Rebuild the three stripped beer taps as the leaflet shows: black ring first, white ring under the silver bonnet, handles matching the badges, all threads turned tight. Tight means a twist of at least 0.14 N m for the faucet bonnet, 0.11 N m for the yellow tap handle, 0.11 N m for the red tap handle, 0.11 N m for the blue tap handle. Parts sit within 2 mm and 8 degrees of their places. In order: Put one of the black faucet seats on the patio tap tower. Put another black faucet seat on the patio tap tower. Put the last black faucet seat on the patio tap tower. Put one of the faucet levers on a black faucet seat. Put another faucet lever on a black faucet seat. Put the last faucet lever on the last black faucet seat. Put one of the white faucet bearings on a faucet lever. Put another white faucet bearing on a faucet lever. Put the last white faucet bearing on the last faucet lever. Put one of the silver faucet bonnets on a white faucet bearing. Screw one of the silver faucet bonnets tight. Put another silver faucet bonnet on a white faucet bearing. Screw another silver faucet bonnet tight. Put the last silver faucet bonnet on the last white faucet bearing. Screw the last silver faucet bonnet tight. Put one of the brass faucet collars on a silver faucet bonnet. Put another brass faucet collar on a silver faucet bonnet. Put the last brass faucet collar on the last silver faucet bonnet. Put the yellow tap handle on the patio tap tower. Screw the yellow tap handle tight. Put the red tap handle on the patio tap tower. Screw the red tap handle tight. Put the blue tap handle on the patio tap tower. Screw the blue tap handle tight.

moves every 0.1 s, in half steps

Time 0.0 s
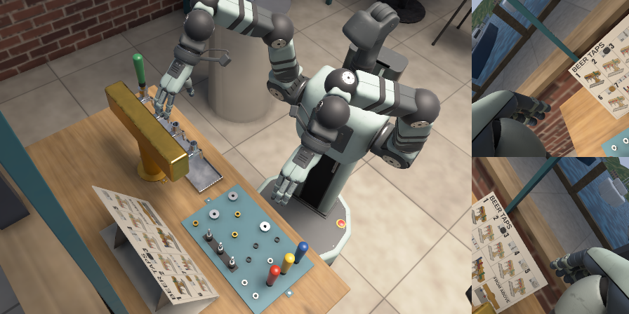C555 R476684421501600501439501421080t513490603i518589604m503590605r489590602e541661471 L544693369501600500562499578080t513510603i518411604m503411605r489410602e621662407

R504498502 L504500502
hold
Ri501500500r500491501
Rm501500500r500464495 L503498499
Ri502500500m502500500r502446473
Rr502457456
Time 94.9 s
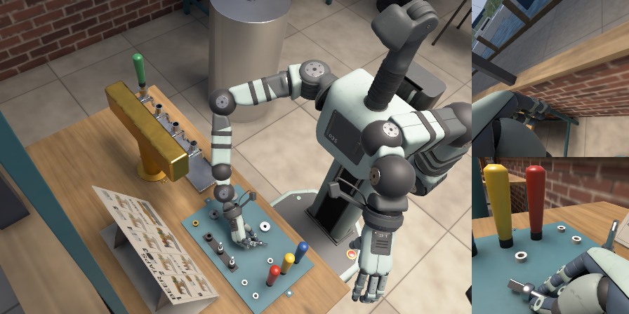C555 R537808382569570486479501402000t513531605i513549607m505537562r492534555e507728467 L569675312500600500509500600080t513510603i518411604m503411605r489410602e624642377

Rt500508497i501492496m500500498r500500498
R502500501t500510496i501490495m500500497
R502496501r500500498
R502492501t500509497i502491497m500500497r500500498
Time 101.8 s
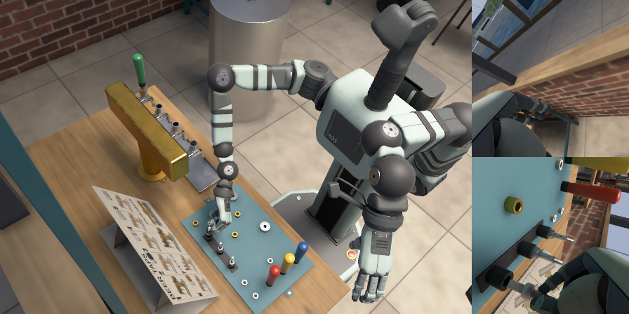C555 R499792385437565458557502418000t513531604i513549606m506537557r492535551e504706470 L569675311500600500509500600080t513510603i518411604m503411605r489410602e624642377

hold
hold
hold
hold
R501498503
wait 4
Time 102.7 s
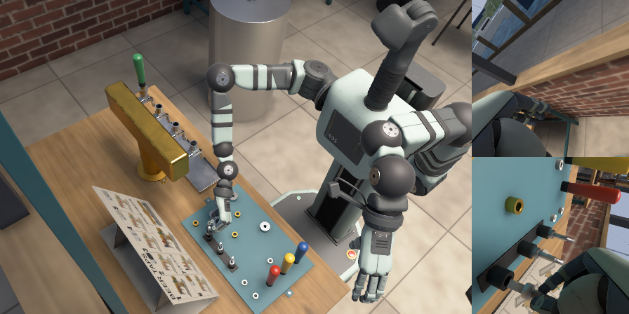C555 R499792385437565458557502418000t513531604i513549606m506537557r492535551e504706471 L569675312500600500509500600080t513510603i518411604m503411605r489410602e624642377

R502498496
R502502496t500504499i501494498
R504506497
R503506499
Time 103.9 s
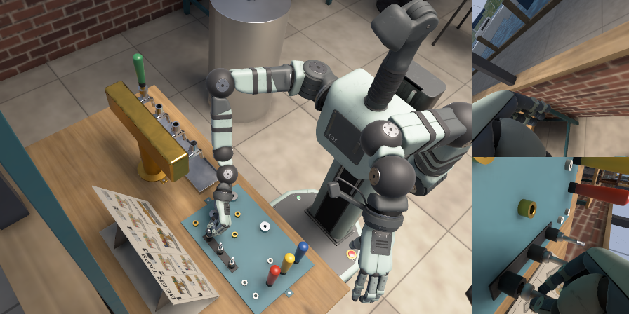C555 R499797385437565458557502418000t513531605i514548606m506537557r492535551e504710469 L569675311500600500509500600080t513510603i518411604m503411605r489410602e624642377

R502506501
R502504501
hold
R502498501
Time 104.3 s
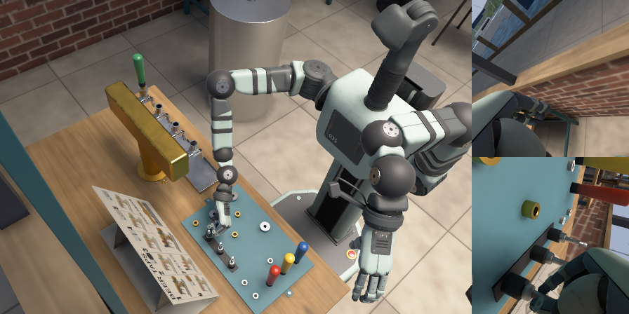C555 R499798385437565458557502418000t513531605i514548606m506537557r492535551e504710468 L569675312500600500509500600080t513510603i518411604m503411605r489410602e624642377

Rt501506498i500496499
hold
hold
hold
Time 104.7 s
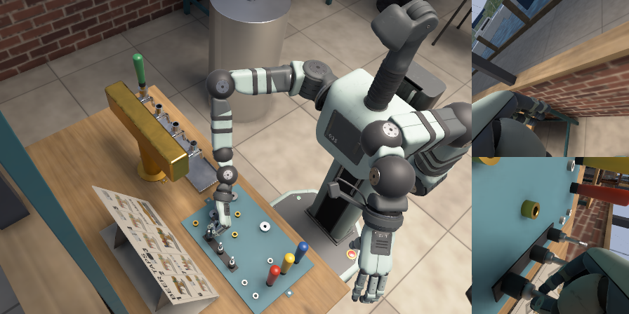C555 R499798385437565458557502418000t513531604i513549606m506537557r492535551e504710468 L569675311500600500509500600080t513510603i518411604m503411605r489410602e624642377

hold
Rt501504499
Rt500502499i500498499
Rt499500500i500501500
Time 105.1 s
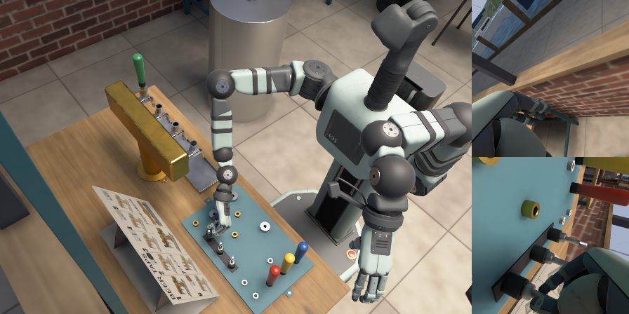C555 R499798385437565458557502418000t513531604i513549606m506537557r492535551e504710468 L569675311500600500509500600080t513510603i518411604m503411605r489410602e624642377

Rt500499500
Ri500501500
hold
R502496501502502496500t500499500i500501500
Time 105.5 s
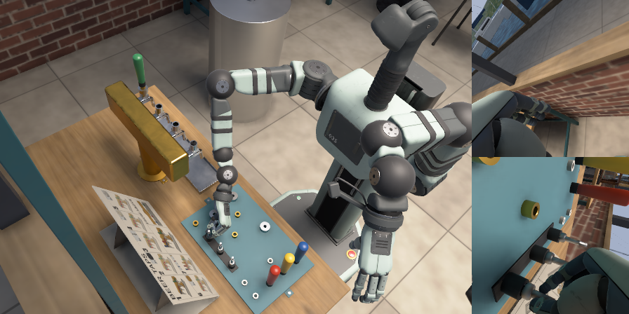C555 R499798385437565458557502418001t513530604i513551606m506537557r492535551e504710468 L569675312500600500509500600080t513510603i518411604m503411605r489410602e624642377

R502492501505506494500t500496500i499504500
R500486500508512488500t500493500i499506500m500500502r500499502
R501482498511516481500m500499503r500499503
R502478496513518477500t500497500i500502499m500499503r500499503
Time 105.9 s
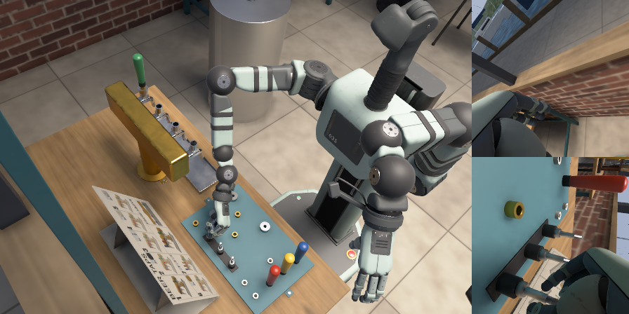C555 R499795385442575468550502413010t513524605i512556606m506536560r492534553e505706467 L569675312500600500509500600080t513510603i518411604m503411605r489410602e624642377

R501478498514520476500m500500503r500500503
R501480498512524475500
R499482497510526476500r500500501
R499482497508528479500
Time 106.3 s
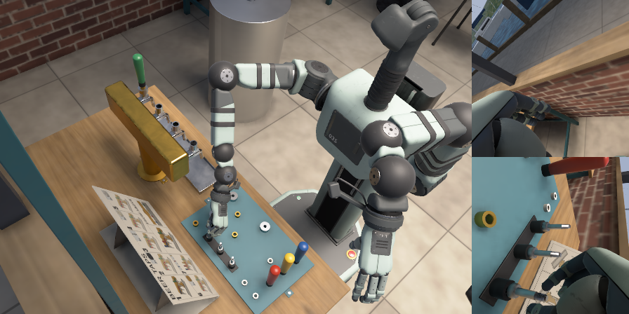C555 R499792385453587485533501406010t513523605i513556605m506537562r492534555e506699465 L569675311500600500509500600080t513510603i518411604m503411605r489410602e624642377

R501484498506532483500
R501488498503532484500
R500488500502532483500
R498488499502532483500e502500492
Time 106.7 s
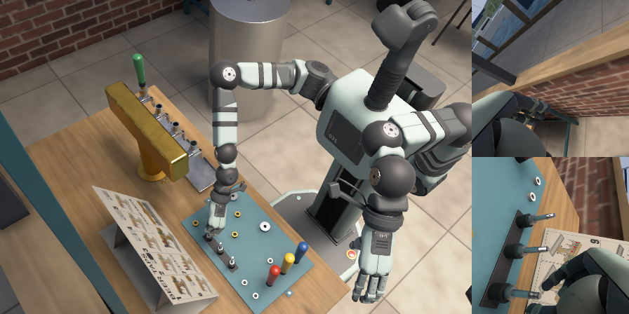C555 R499789385463593497510501400010t513523605i513556605m506537562r492534555e507697463 L569675311500600500509500600080t513510603i518411604m503411605r489410602e624642377

R498488499502532483500e501502494
R500490500499532484500
R502490501499532484500
R500490500498532486500
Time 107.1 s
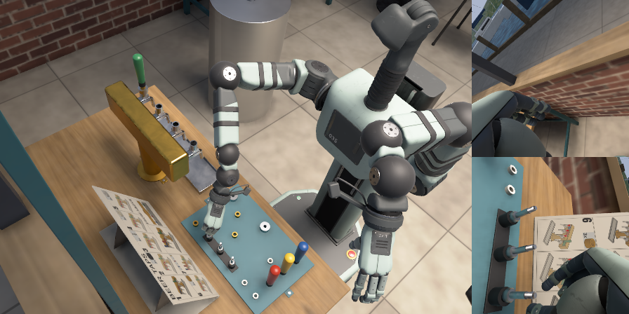C555 R499788385475597505485501401010t513523605i513556605m506537562r492534555e507696462 L569675311500600500509500600080t513510603i518411604m503411605r489410602e624641376

R500490500496532485500
R500494500495532487500
R499496502495534487500
R499496502495534488500
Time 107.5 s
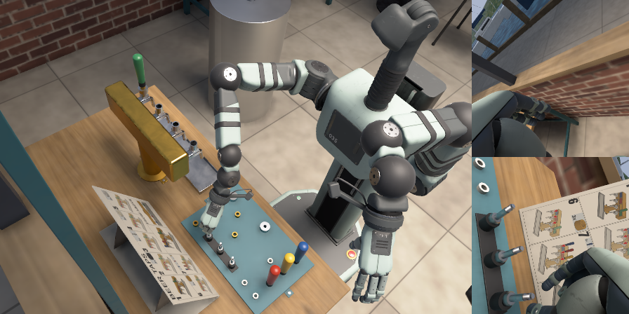C555 R499787385487599506461501408010t513523605i513556605m506537562r492534555e507696460 L569675311500600500509500600080t513510603i518411604m503411605r489410602e624641376

R499494502495534488500
R499496502495532488500
R500496500492532489500
R502496501492530489500
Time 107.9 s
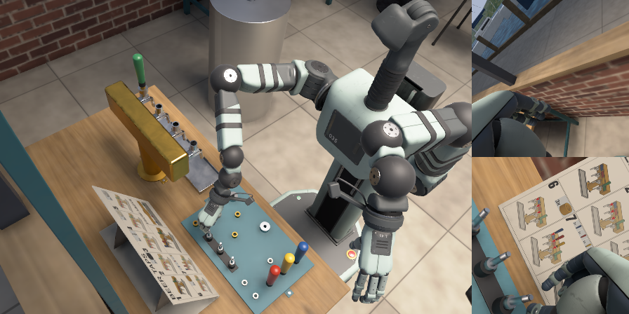C555 R499786385497600503440501420010t513523605i513556605m506537562r492534555e508697459 L569675311500600500509500600080t513510603i518411604m503411605r489410602e624641376

R501496503493528492500e499512497
R501496503495520496500
R501498503497512496500
hold
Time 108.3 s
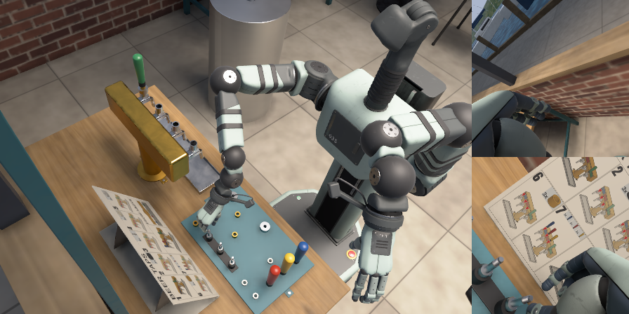C555 R499786385501600500429501429010t513523605i513556605m506537562r492534555e508698459 L569675311500600500509500600080t513510603i518411604m503411605r489410602e624642377

R502498501500502500500
hold
hold
hold
R500512500
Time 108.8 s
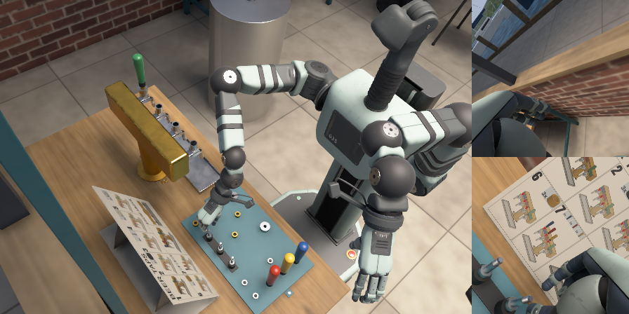C555 R499786385501600500429501429010t513523605i513556605m506537562r492534555e508698459 L569675311500600500509500600080t513510603i518411604m503411605r489410602e624642377

R498526499
R498544499
R500554500
R502546501
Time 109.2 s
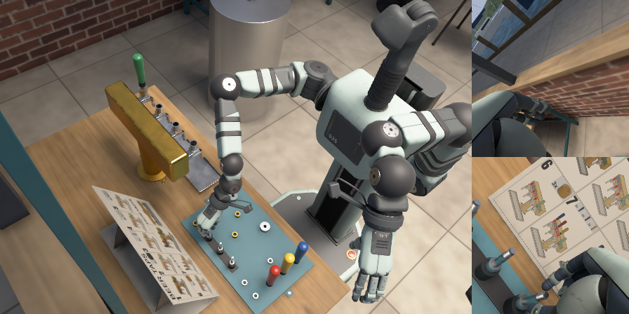C555 R498795384501600500429501429010t513523605i513556605m506537562r492534555e508704456 L569675311500600500509500600080t513510603i518411604m503411605r489410602e624642377

R502528501
R502512501
hold
hold
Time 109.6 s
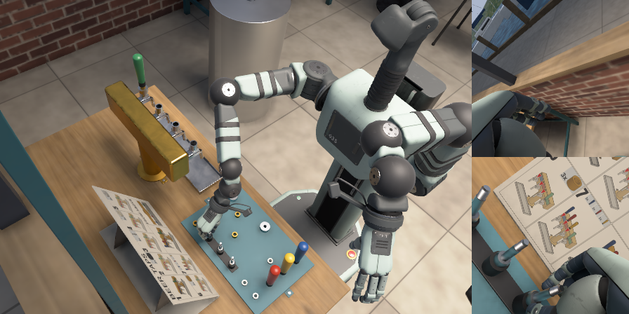C555 R498799384501600500429501429010t513523605i513556605m506537562r492534555e508706455 L569675311500600500509500600080t513510603i518411604m503411605r489410602e624642377

R501500503t500502500
Rt499505500i500496500
hold
Rt500505500
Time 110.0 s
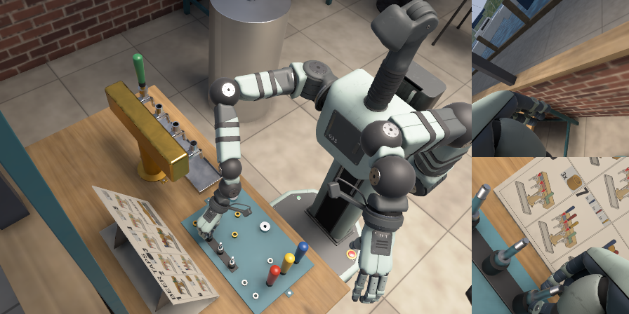C555 R498799384501600500429501429005t512527605i513553605m506537562r492534555e508706456 L569675311500600500509500600080t513510603i518411604m503411605r489410602e624642377

Rt500505500i500496500
Rt500505500i500496500
R502498501t500505500i500496500
Rt500501500i500499500
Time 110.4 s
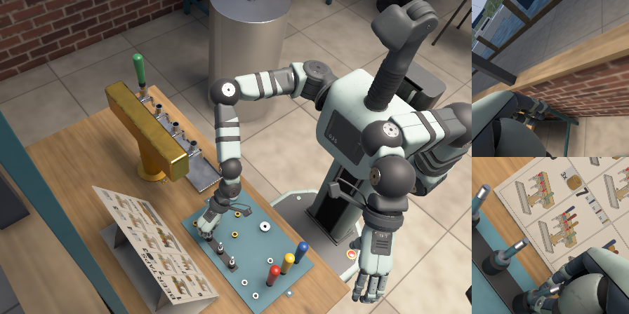C555 R498799385501600500429501429000t512531605i513550606m506537562r492534555e508706456 L569675311500600500509500600080t513510603i518411604m503411605r489410602e624642377

Rt501505498i501495498r500500499
Rt501509496i501492497m500500497r500500497
hold
R502502501i501492497
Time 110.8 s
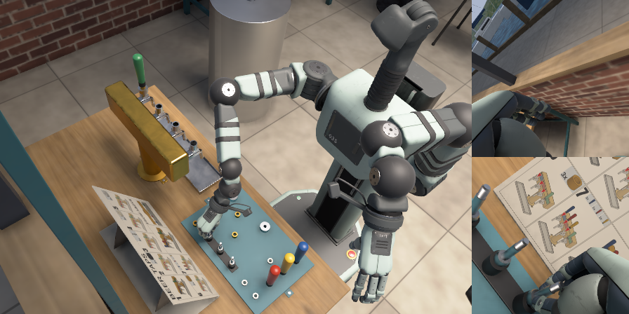C555 R498799384501600500429501429000t513532604i513549605m506537560r492534553e508706456 L569675311500600500509500600080t513510603i518411604m503411605r489410602e624642377

R502504501m500500497r500500498
Rt501508498i501492498r500500498
Rm500500497r500500498
hold
Rm500500497r500500498
